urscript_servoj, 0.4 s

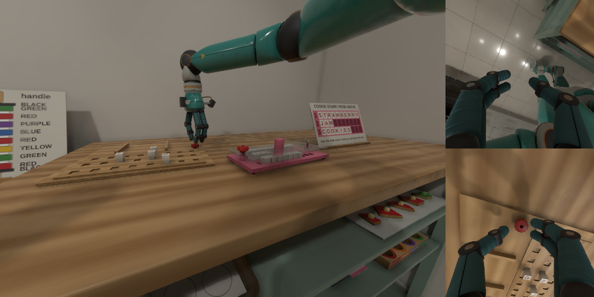R joints 104 75 -78 75 -82 86 31, 593 -370 46, 0 0 -100, -99 13 0, 35, tips 0 -27 146, 12 26 147, -12 25 147. L joints 44 107 27 124 -48 115 -32, 289 332 258, 0 0 -100, 0 -100 0, 30, tips 0 24 146, 12 -23 146, -12 -23 146. Torso joints 398. Base. Head -46 14. Camera 163 -67 135, 68 -70 -24, -72 -70 0
servoj([1.8209, 1.3004, -1.3603, 1.3050, -1.4236, 1.5032, 0.5426]) # right
rq_move(183) # right
set_thumb([0.000, -0.027, 0.146]) # right
set_index([0.012, 0.026, 0.147]) # right
set_middle([-0.012, 0.025, 0.147]) # right
servoj([0.7621, 1.8677, 0.4779, 2.1674, -0.8434, 2.0009, -0.5647]) # left
rq_move(195) # left
set_thumb([0.000, 0.024, 0.146]) # left
set_index([0.012, -0.023, 0.146]) # left
set_middle([-0.012, -0.023, 0.146]) # left
set_torso([0.398])
set_base([0.000, 0.000, 0.0000])
set_head([-0.7999, 0.2451])

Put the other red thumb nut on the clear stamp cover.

servoj([1.7919, 1.2931, -1.3646, 1.3167, -1.4336, 1.4699, 0.5537]) # right
rq_move(205) # right
set_thumb([0.000, -0.021, 0.146]) # right
set_index([0.012, 0.020, 0.147]) # right
set_middle([-0.012, 0.019, 0.147]) # right
